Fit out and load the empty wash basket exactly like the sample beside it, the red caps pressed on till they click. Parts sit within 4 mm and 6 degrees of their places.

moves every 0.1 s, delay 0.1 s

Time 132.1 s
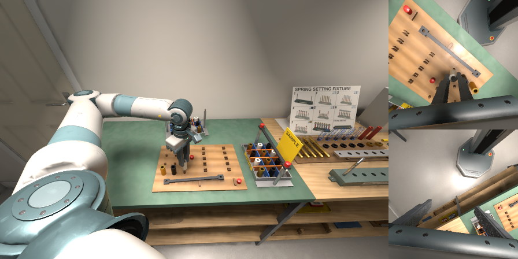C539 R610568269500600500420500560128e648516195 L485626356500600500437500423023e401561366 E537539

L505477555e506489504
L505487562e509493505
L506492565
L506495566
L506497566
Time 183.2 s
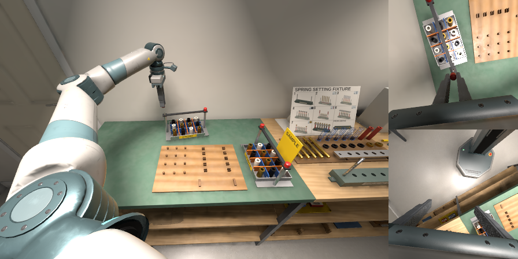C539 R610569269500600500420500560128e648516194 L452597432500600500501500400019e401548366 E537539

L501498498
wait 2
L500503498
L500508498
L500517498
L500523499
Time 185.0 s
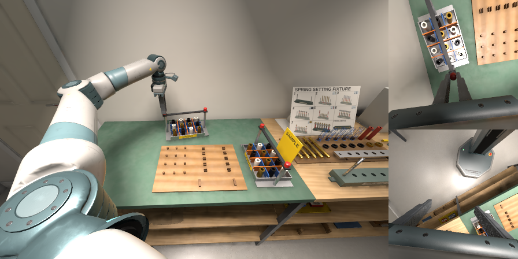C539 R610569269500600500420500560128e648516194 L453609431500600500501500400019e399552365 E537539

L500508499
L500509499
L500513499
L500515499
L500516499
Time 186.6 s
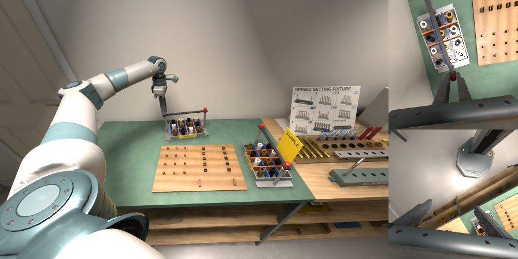C539 R610569269500600500420500560128e648516194 L453610431500600500501500400019e400553365 E537539

hold
L500497498500500500511
hold
L500494498
L500488499
L500475498
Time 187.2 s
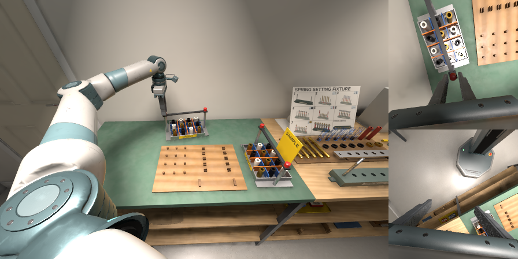C539 R610569269500600500420500560128e648516194 L453610431500600500501500400030e399553365 E537539

L500463496500500500540
L499451490
L499444483
L497446471
L496454459e486486491
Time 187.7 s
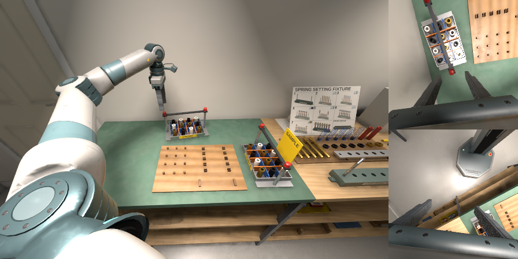C539 R610569269500600500420500560128e648516194 L453595429500600500501500400070e399549365 E537539

L495469447e475491484
L493483440
L493495440
L494504446
L496509459
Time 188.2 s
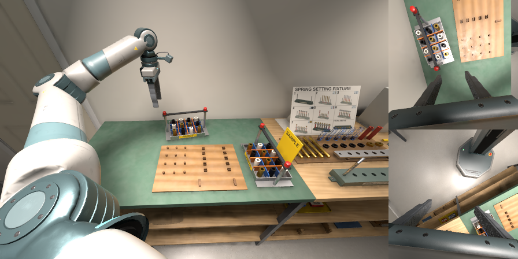C539 R610568269500600500420500560128e648516194 L451582410500600501501501400070e389545359 E537539

L498511473
hold
L500504493
hold
hold
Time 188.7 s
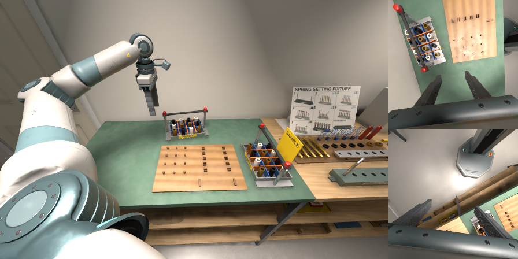C539 R611568269500600500420500560128e648516195 L450586399500600500501500400070e383547354 E537539

hold
hold
hold
hold
hold
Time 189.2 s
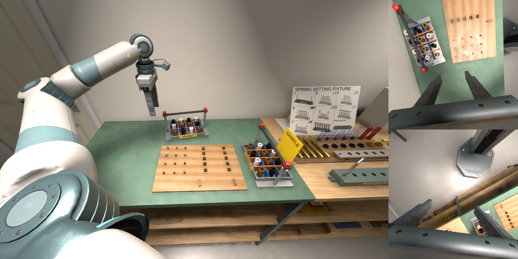C539 R610568269500600500420500560128e648516195 L450586399500600500501500400070e383547354 E537539

hold
hold
hold
hold
hold
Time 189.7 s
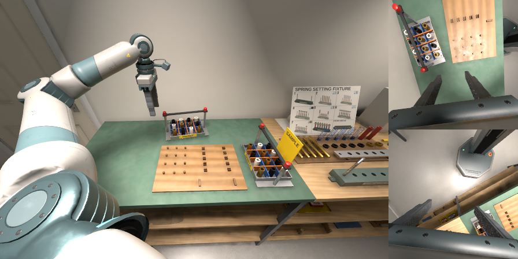C539 R610568269500600500420500560128e648516194 L450586399500600500501500400070e383547354 E537539

done
